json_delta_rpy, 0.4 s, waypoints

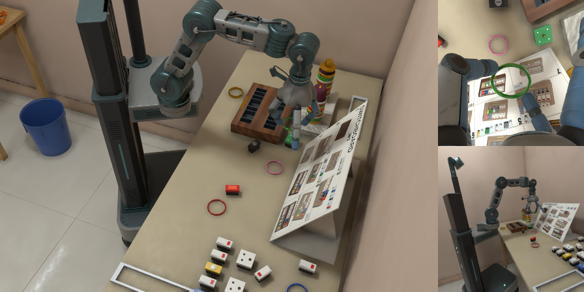R 420 -364 208, 0 0 -100, 99 -17 0, 55, tips 0 -37 157, 114 0 146, 0 37 157, -114 0 147. Base. Camera 83 -1279 1134, 8 67 -74, 99 -12 0

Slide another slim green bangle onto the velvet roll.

{"arm": {"position": {"x": 90.6, "y": 109.7, "z": 19.0}, "rotation": {"roll": 0.2, "pitch": -0.1, "yaw": 25.8}, "grip": 0.25, "thumb": {"thumb_x": 0.0, "thumb_y": 2.3, "thumb_z": -0.9}, "index": {"index_x": -0.1, "index_y": 0.0, "index_z": 0.1}, "middle": {"middle_x": 0.0, "middle_y": -3.4, "middle_z": -0.7}, "ring": {"ring_x": 0.1, "ring_y": 0.0, "ring_z": 0.1}}}
